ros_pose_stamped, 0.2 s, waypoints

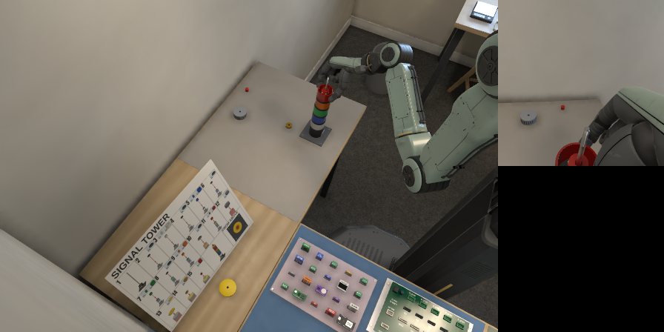R 455 -243 238, 24 35 -90, 82 -57 0, 33, tips 19 20 148, 19 90 150, 8 53 76, -13 51 68. Base. Camera 264 647 1178, 25 -46 -85, -88 -47 -1
pose: {position: {x: 0.4546, y: -0.2435, z: 0.2385}, orientation: {x: -0.864, y: -0.454, z: -0.194, w: 0.101}}
gripper: {position: 0.0328}
thumb: {thumb_x: 0.0190, thumb_y: 0.0196, thumb_z: 0.1484}
index: {index_x: 0.0191, index_y: 0.0903, index_z: 0.1500}
middle: {middle_x: 0.0083, middle_y: 0.0529, middle_z: 0.0760}
ring: {ring_x: -0.0134, ring_y: 0.0506, ring_z: 0.0676}
base: {forward: 0.0000, left: 0.0000, turn_left: 0.000}

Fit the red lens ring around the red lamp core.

pose: {position: {x: 0.4547, y: -0.2446, z: 0.2404}, orientation: {x: -0.864, y: -0.454, z: -0.194, w: 0.100}}
gripper: {position: 0.0405}
thumb: {thumb_x: 0.0190, thumb_y: 0.0126, thumb_z: 0.1484}
index: {index_x: 0.0191, index_y: 0.0983, index_z: 0.1500}
middle: {middle_x: 0.0083, middle_y: 0.0529, middle_z: 0.0800}
ring: {ring_x: -0.0134, ring_y: 0.0496, ring_z: 0.0706}
